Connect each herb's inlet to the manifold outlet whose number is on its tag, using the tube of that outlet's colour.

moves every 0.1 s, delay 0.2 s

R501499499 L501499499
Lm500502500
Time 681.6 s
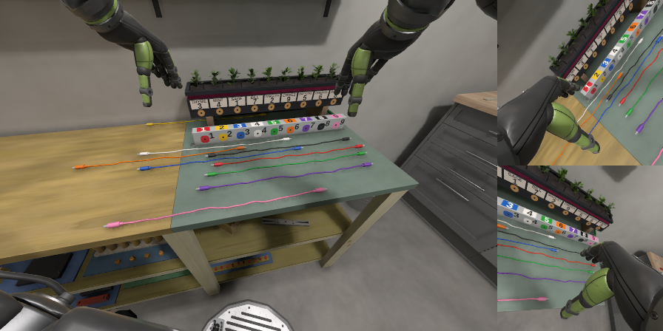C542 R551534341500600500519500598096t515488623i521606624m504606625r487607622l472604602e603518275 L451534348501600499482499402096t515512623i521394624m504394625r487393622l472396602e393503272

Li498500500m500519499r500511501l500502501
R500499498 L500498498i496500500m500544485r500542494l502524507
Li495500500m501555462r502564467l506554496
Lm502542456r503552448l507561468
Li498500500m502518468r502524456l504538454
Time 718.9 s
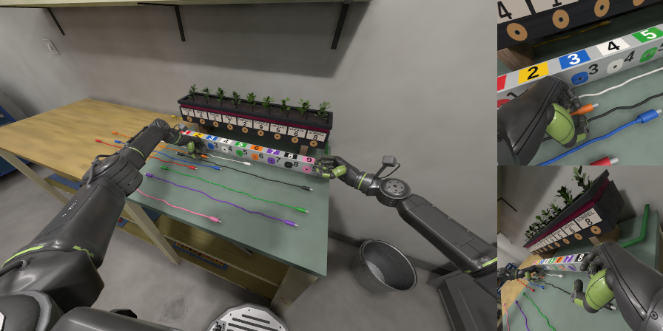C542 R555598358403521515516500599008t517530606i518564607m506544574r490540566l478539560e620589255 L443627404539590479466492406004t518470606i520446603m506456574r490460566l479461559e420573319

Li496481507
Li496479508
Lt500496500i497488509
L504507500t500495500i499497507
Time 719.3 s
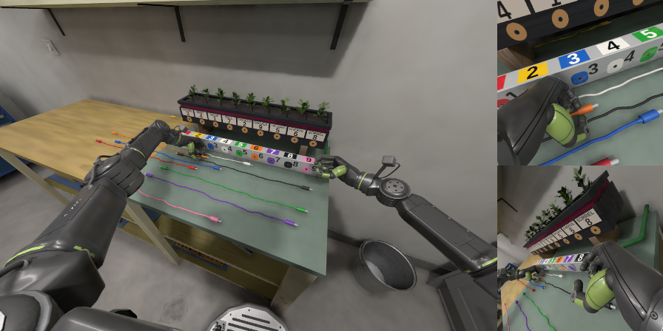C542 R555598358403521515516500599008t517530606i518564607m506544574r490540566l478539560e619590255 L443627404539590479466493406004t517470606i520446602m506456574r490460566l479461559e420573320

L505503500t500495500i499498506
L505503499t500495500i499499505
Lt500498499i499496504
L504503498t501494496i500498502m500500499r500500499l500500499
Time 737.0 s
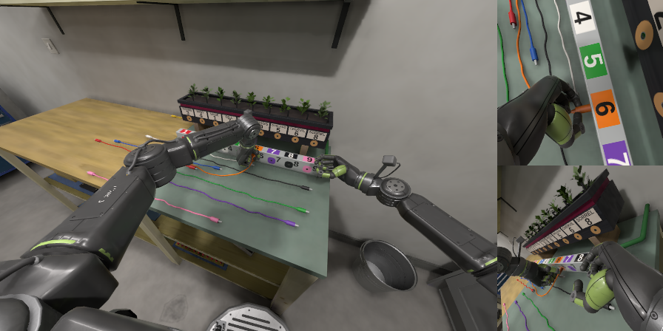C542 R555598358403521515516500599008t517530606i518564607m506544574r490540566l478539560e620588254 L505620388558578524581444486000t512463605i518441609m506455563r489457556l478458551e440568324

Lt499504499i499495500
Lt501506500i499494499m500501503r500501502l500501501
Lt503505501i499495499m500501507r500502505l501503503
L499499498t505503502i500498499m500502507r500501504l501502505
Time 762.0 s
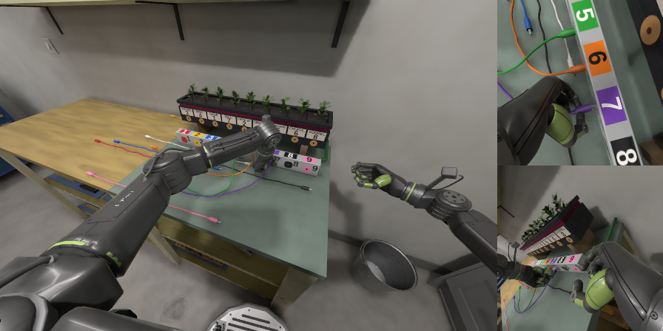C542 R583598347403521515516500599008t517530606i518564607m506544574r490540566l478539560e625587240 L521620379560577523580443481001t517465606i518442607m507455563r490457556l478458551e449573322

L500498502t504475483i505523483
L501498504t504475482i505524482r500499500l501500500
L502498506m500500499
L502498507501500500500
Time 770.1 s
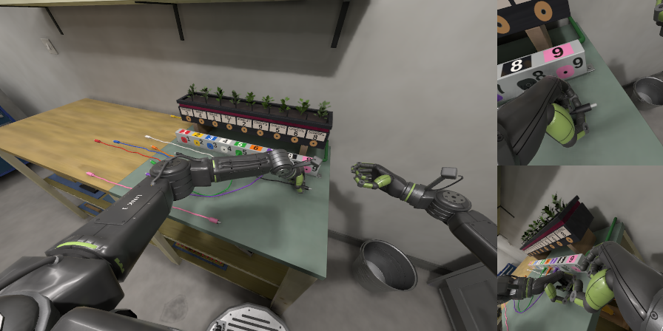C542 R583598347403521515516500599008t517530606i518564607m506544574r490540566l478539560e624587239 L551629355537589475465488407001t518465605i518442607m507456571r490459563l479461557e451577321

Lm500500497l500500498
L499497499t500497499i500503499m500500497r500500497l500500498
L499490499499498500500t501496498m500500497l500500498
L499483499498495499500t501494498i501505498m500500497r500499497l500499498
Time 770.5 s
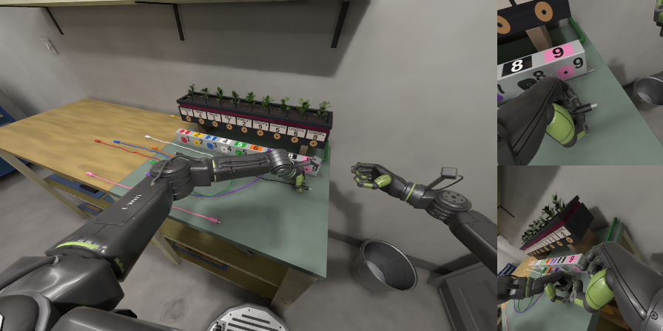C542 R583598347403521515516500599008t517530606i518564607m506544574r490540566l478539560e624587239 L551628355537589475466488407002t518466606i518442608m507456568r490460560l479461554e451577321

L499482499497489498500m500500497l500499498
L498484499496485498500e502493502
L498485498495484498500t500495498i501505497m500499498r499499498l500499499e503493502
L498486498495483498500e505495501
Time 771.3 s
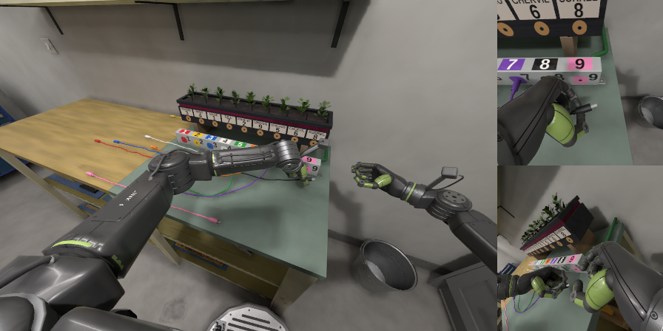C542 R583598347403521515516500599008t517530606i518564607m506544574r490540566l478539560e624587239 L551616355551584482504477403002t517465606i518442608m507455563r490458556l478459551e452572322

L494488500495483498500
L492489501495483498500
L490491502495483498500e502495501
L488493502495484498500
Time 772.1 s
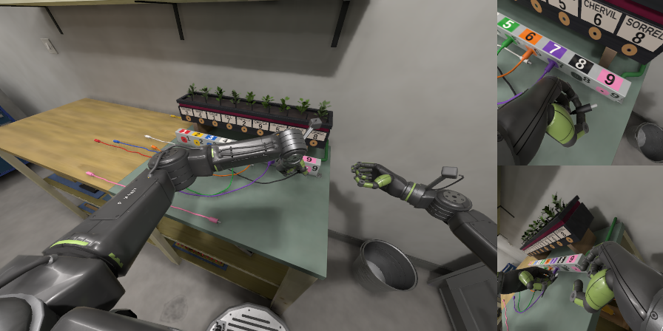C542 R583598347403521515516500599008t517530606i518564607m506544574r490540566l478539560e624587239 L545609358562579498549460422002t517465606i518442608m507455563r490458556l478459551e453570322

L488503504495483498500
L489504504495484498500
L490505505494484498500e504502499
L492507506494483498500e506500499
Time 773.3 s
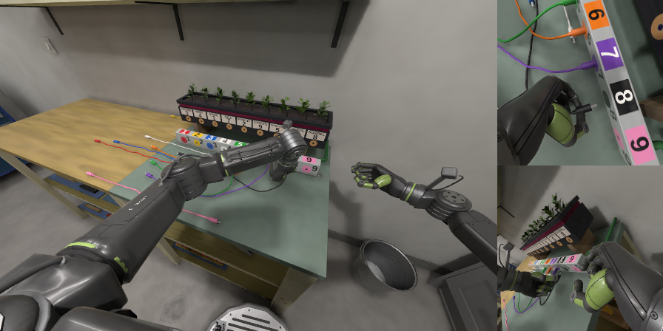C542 R583598347403521515516500599008t517530606i518564607m506544574r490540566l478539560e624587239 L536620367560576525580443480002t517465606i518442608m507455563r490458556l478459551e459577320

hold
L501498502500499500500
L502498506499499500500
L503497507499499500500
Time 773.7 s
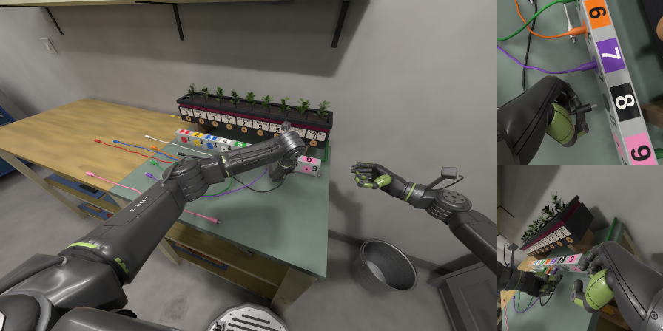C542 R583598347403521515516500599008t517530606i518564607m506544574r490540566l478539560e624587239 L537620368560576525580444481002t517465606i518442608m507455563r490458556l478459551e460577320

L502497506499499500500
L501498504
L501498504
L500498504t501496499i501506497r500499499
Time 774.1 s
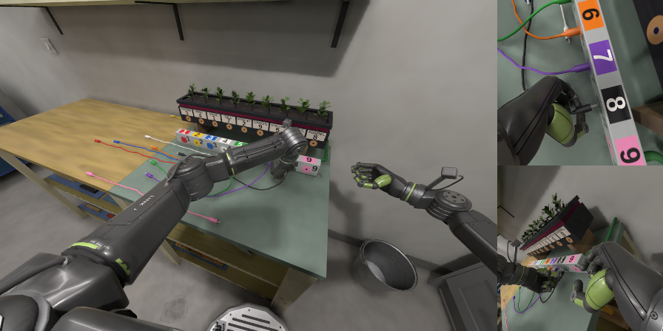C542 R583598347403521515516500599008t517530606i518564607m506544574r490540566l478539560e624587239 L538620371559577525581443482002t517465606i518442608m507455563r490458556l478459551e463575319

L500499503
L500499502i501506496
Lt502494498i502507496r500499500
Lt502492497i502508495
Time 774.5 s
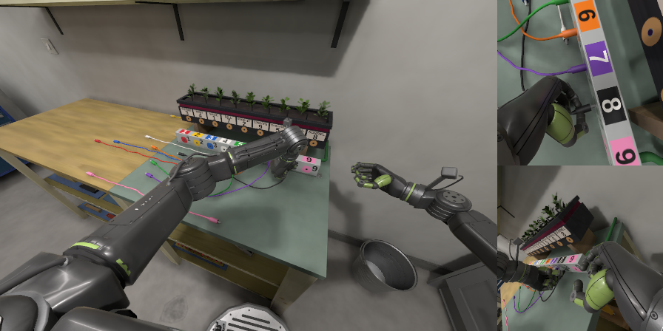C542 R583598347403521515516500599008t517530606i518564607m506544574r490540566l478539560e624587240 L539620372559577525581443482002t517465606i518442608m507455563r490457556l478459551e465575319

Lt502491496i502509495
Lt503488494i502513492
Lt504480488i504520486m500500501r500500501
L500499501t505475484i505523482
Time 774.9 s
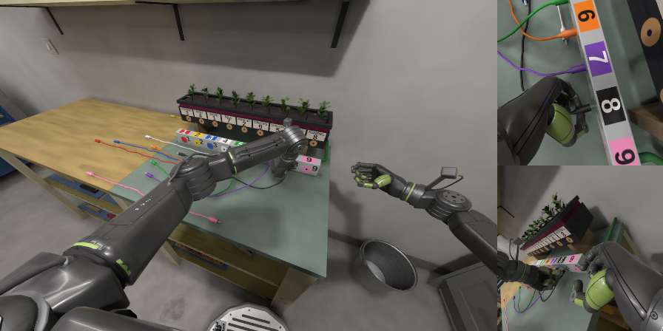C542 R583598347403521515516500599008t517530606i518564607m506544574r490540566l478539560e624587240 L539620372559577525581443482002t517465606i519442607m507455563r490457556l478459551e465575319

L501499503t505475483
L501498505i506524481m500500499r500500499
L501498506e506494500
L502498508e507490501
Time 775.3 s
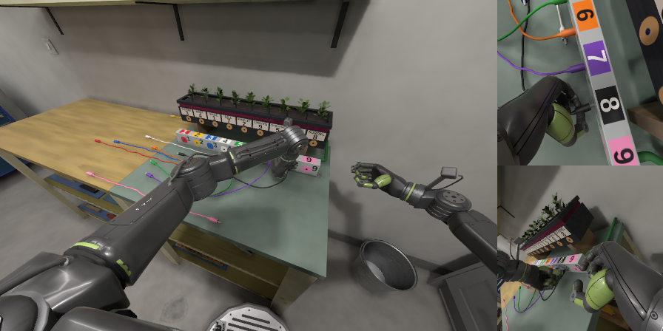C542 R583598347403521515516500599008t517530606i518564607m506544574r490540566l478539560e624587240 L539620373559577525581443483001t518464606i518441608m507455563r490457556l478459551e466574320

L502497509e507490500
L502497510e508491500
L503497511t505476483i506525482e509490500
L503496513e509491499
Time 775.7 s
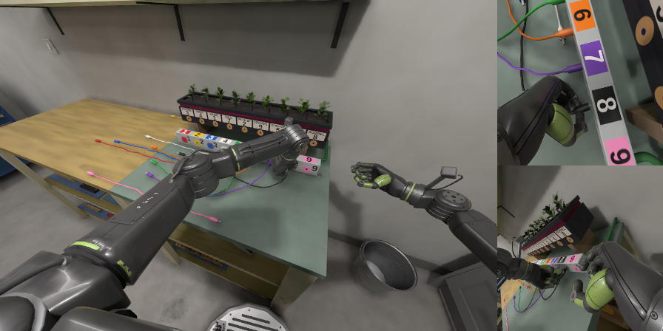C542 R583598347403521515516500599008t517530606i518564607m506544574r490540566l478539560e625587241 L540620375559577524581443483000t516463605i518441608m507455563r490457556l478459551e468571320

L503496512e508493499
hold
hold
hold
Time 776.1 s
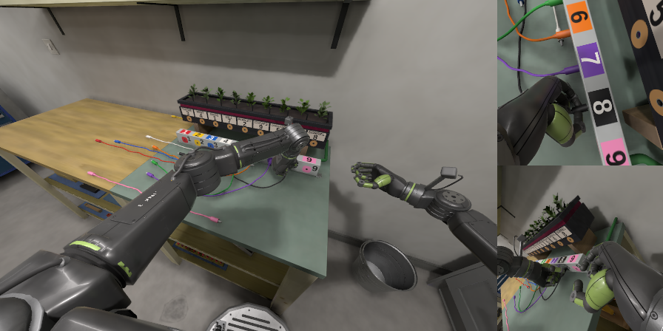C542 R583598347403521515516500599008t517530606i518564607m506544574r490540566l478539560e625587241 L541620376559577525581444483000t514462605i518440609m507455563r490457556l478459551e469569320

L501497502t506482489i505521487
L499497499t502494497i502508497
Lt500501500i500499500
Lt499503500i499497500
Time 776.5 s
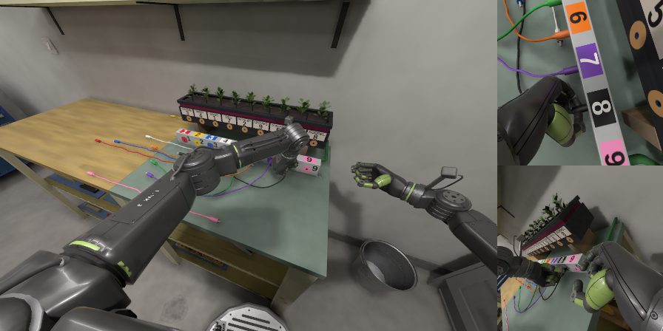C542 R583598347403521515516500599008t517530606i518564607m506544574r490540566l478539560e625587240 L540620376559577525581443483000t514463605i518440609m507455563r490457556l478459551e468570320

Lt500505501i499495500
Lt500505501
L499499498t500503500
L497497498t500501499
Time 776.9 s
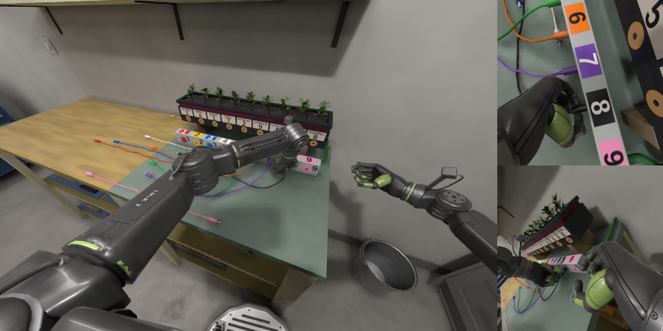C542 R583598347403521515516500599008t517530606i518564607m506544574r490540566l478539560e624587239 L540619376559577525581443482007t514467606i517435609m507455563r490457556l478459551e467569320

L491490496
L486483492t501501500i500501499m500501504r500501502l500501502
L481481484t502502501m500502507r500500504l500502505
L480483479t503502501m500501508r500501504l500501504
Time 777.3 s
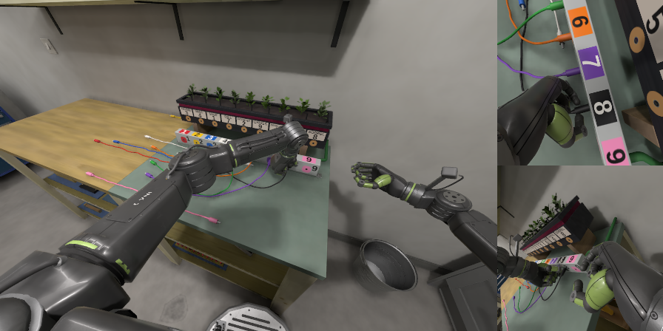C542 R582598347403521515516500599008t517530606i518564607m506544574r490540566l478539560e624587239 L537616374559577525581443482008t514468605i517435609m507455563r490457556l478459551e463569321

L487489485m499500506r500502506
L495496493t502501501m499500505l501500502
Lr500501504
Lm500500502l500500502
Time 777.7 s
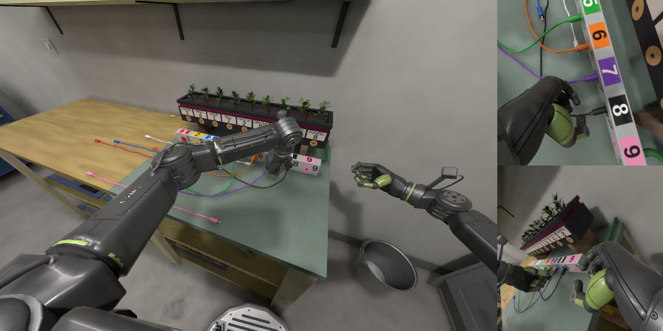C542 R583598347403521515516500599008t517530606i518564607m506544574r490540566l478539560e625587239 L532611368559576525580443482009t517470606i517435608m506457572r490460563l478460556e456569322

Lr500500502l500500502
hold
R503498497e498504499 L497495495
R512498494e498506496 L493488486l500500501
R522498489e500503493 L487486479501503500500
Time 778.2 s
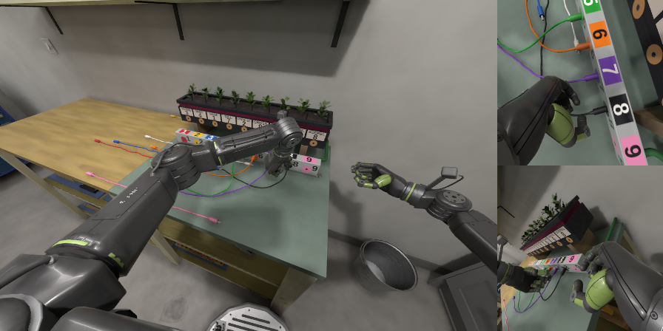C542 R583598347403521515515500599008t517530606i518564607m506544574r490540566l478539560e624587239 L532611368559577525581443482009t517470607i517435608m506457574r490460566l478460558e455569322

R531497485e502500491 L480490477503508501500
R537496483e501501491 L476495479504512501500
R538497482 L476499482504516502500e467500499
R538497483 L476500484505518502500e467497498
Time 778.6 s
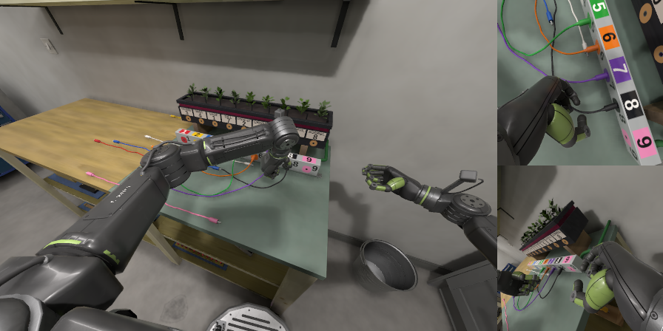C542 R594597342403521515516500599008t517530606i518564607m506544574r490540566l478539560e625588235 L526607359561576522579445474009t517470607i517435608m506457574r490460566l478460559e444568323

R535497485e499502499 L476501485506518502500
R528497487e498504501 L477502485506517502500
R521498489500500500500 L477501485505517502500
R514498493 L476500485505518503500
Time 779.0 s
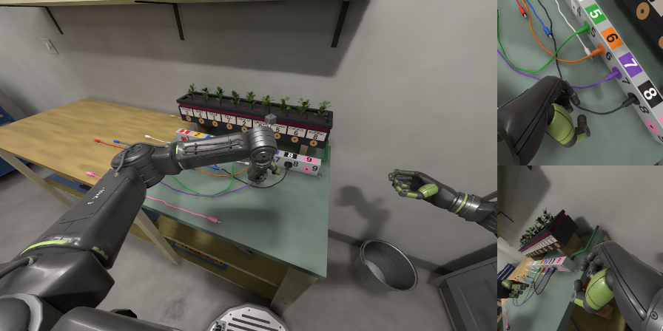C542 R611597335403521516516500599008t517530606i518564607m506544574r490540566l478539560e625587234 L516607352563577513571450450009t517470607i517435608m506457574r490460566l478460559e428568321

L476500485505518503500
L476500485505517502500
L476500485506517502500
L477500486506517502500
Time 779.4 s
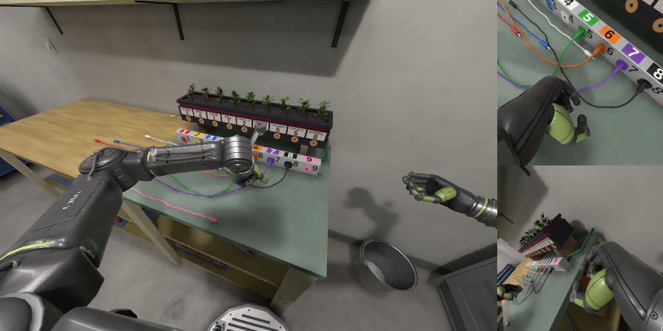C542 R616597333403521516516500599008t517530606i518564607m506544574r490540566l478539560e625587234 L506608345562579502556457429009t517470607i517435608m506457574r490460566l478460559e414568316

L477500486505518502500
L477499486505518502500
L476499486505518502500
L477499487505517502500e472492478
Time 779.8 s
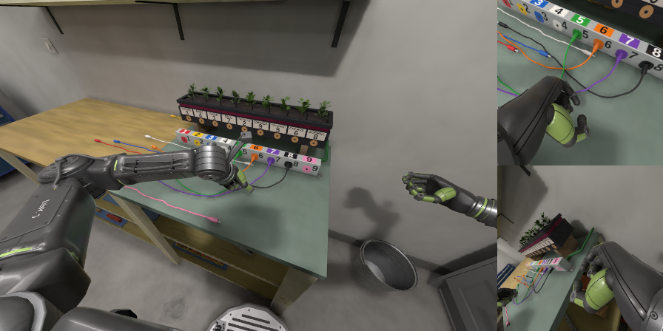C542 R616597333403521516516500599008t517530606i518564607m506544574r490540566l478539560e626587234 L496608338559581492536465413009t517470607i517435608m506457574r490460566l478460559e400567308

L478499487506517502500e471492476
L478498487506518502500e474491475
L478499487505518502500
L478498488505517502500
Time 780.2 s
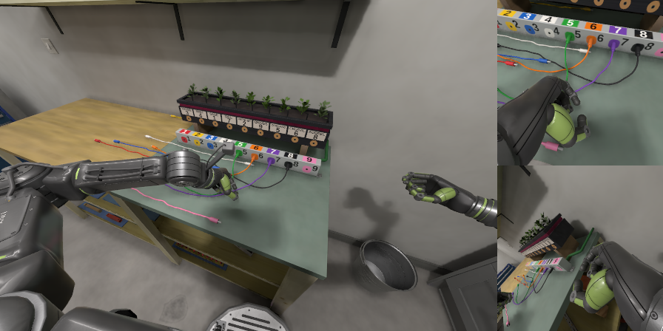C542 R616597333403521516516500599008t517530606i518564607m506544574r490540566l478539560e626587234 L487608332553583484512474404009t517470607i517435608m506457574r490460566l478460559e387564298

L478498488505517502500
L478499488506518502500
L478502488506518502500
L479508486505516502500
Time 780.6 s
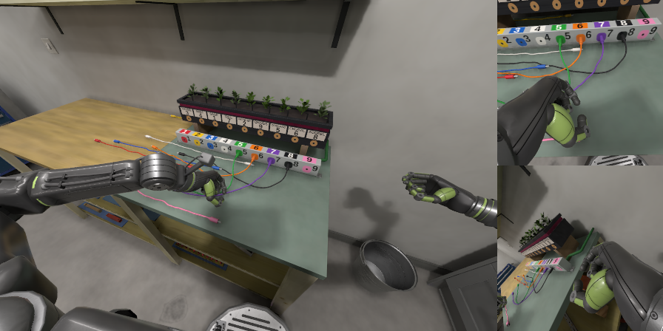C542 R616597333403521516516500599008t517530606i518564607m506544574r490540566l478539560e626587234 L477608327545586478487482402009t517470607i517435608m506457574r490460566l478460559e378561285

L482518484504513502500
L487524485502509501500
L493525491
L497519496
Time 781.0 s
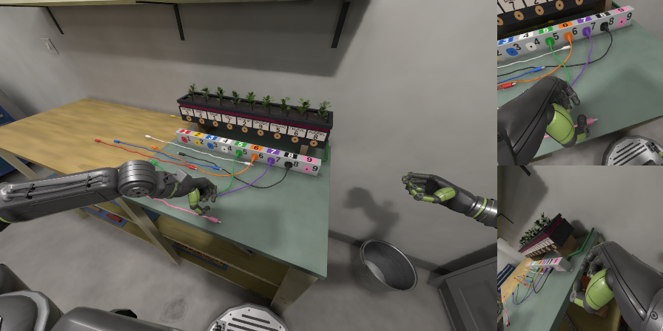C542 R616597333403521516516500599008t517530606i518564607m506544574r490540566l478539560e626587235 L469614321538589475466488407009t517470607i517435608m506457574r490460566l478460559e373560276

L499508498
hold
hold
L503506503
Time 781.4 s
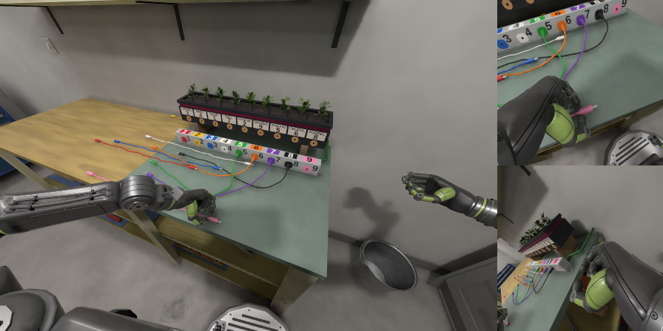C542 R616597333403521516516500599008t517530606i518564607m506544574r490540566l478539560e626587234 L468620319538589474465488407009t517470607i517435608m506457574r490460566l478460559e373561275

L506513505
L505516504
L502516503
L500514500
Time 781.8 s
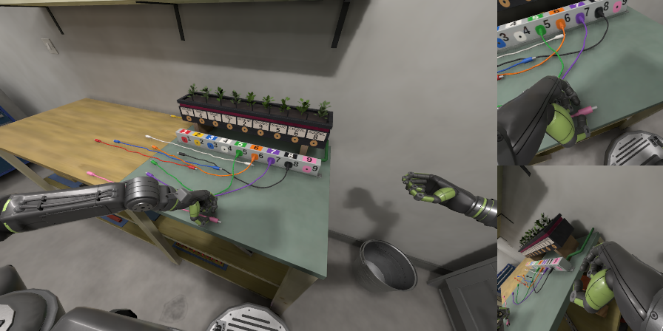C542 R616597333403521516516500599008t517530606i518564607m506544574r490540566l478539560e626587235 L469624320537589474465488407009t517470607i517435608m506457574r490460566l478460559e375563279

L499510499
L499507498
hold
hold
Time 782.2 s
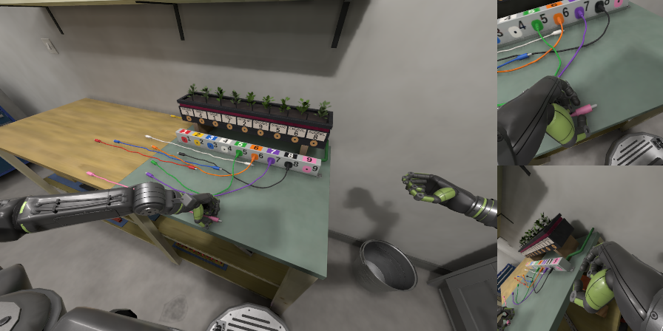C542 R616597333403521516516500599008t517530606i518564607m506544574r490540566l478539560e626587235 L470628322538589475465489407008t517470607i518437606m506457574r490460566l478460559e375564280

Li499498503
Lt500495500i500502503
L498503497
L498502497i500503502
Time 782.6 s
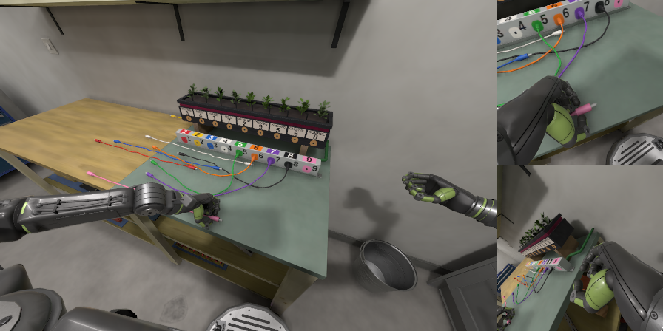C542 R616597333403521516516500599008t517530606i518564607m506544574r490540566l478539560e626587235 L470628322538589476465490407007t517469607i518438606m506457574r490460566l478460559e375564280

Lt500497500i500503502
Lt500502499i499500500
L499501496t501498497i500502499m500500499r500500499l501500499
L499500496t501494496i501505498m500500497r500500497l501500497
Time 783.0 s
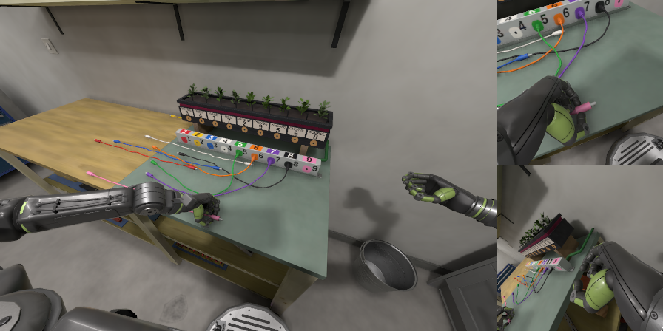C542 R616597333403521516516500599008t517530606i518564607m506544574r490540566l478539560e626587235 L470628322538589475465489407002t517466607i519440607m506457574r490460566l478460559e375564279

Lt501492496i501507497
Li501508497m500500497r500500497
Lt500495499i500505499m500500497r500500497l500500498
Lt500495498i501505498m500500497l500499498
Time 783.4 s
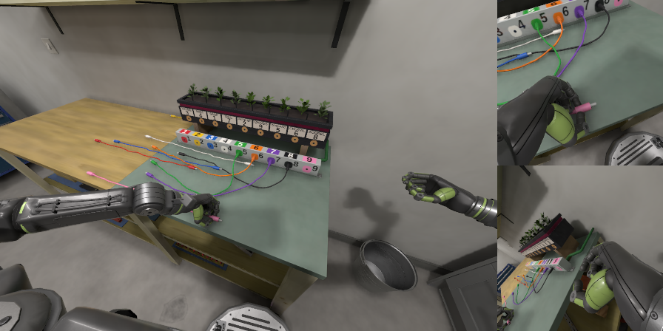C542 R616597333403521516516500599008t517530606i518564607m506544574r490540566l478539560e626587235 L470628321538589475465488407001t518465605i519441606m506457571r490460563l479460557e375564279

L499495499t501492496i502508496m500500497r500500497l501499498
L499485499t501490495i502509495m500500497r500500497l500499498
L503473502t501493497i501507497m500500497l500499498
L512465508t501497499i500504498m500500497r500499497l500500498
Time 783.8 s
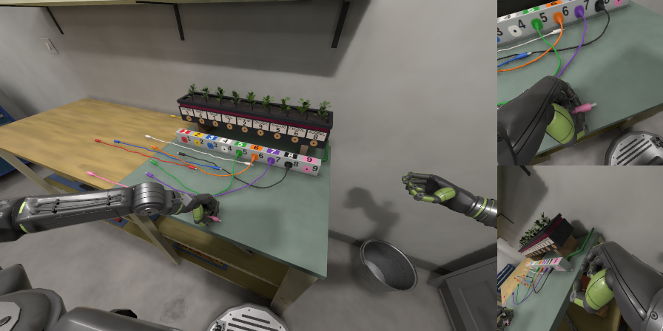C542 R616597333403521516516500599008t517530606i518564607m506544574r490540566l478539560e626587234 L470627321537589474465488407001t517465605i519441607m506457567r490460560l479460554e375563279

L523466514l500499498e513496526
R500499499 L534475521m500499498
L541484526r499499499
L544490526
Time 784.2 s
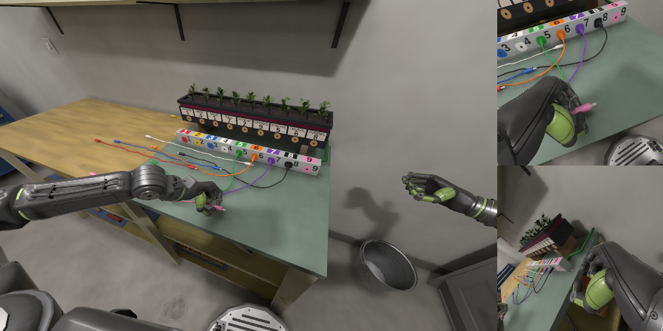C542 R616597333403521516516500599008t517530606i518564607m506544574r490540566l478539560e626587235 L477613326537589475465488407001t518465606i518441607m506457564r490459557l478459552e381562289

L541493523500497500500
L534495517499492499500t500495498m500499499r500498499
L527497512497488498500
L521498508496485497500t500496498
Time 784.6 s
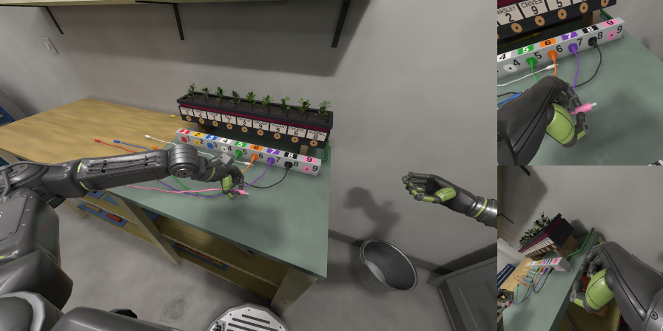C542 R616597333403521516516500599008t517530606i518564607m506544574r490540566l478539560e626587234 L495610337538589475468487406002t518466606i518441607m506456563r490458556l478458551e396565306

L518498507495483497500
L517498507495483498500
L518499507495483498500e525501514
L518499506495483497500
